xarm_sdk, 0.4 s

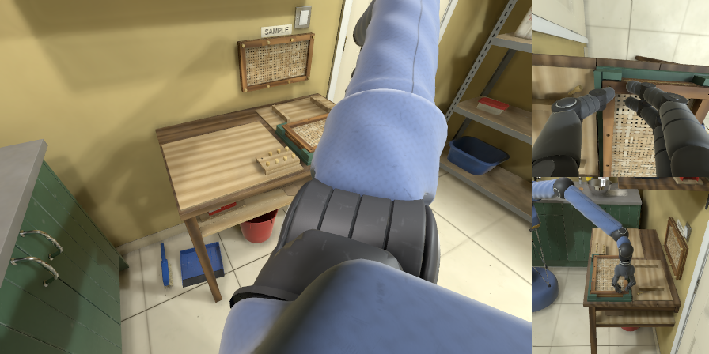R 197 -1229 79, 0 1 -100, -81 59 0, 17, tips 0 -21 176, 15 19 178, -15 19 178. Base. Head -63 42. Camera 90 -86 583, 34 -66 -67, -89 -45 0
arm.set_servo_cartesian([197.1, -1228.8, 79.0, 179.8, 0.5, -126.2])
arm.set_gripper_position(96)
arm.move_thumb(0.0, -20.9, 176.5)
arm.move_index(15.2, 18.7, 177.8)
arm.move_middle(-15.2, 19.1, 177.8)
base.move(0.0, 0.0, 0.0)
head.move(-62.9, 41.8)

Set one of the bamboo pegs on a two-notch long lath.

arm.set_servo_cartesian([212.6, -1184.6, 109.9, 179.8, 0.5, -126.2])
arm.set_gripper_position(99)
arm.move_thumb(0.0, -20.9, 176.8)
arm.move_index(15.2, 18.8, 177.7)
arm.move_middle(-15.2, 19.2, 177.8)
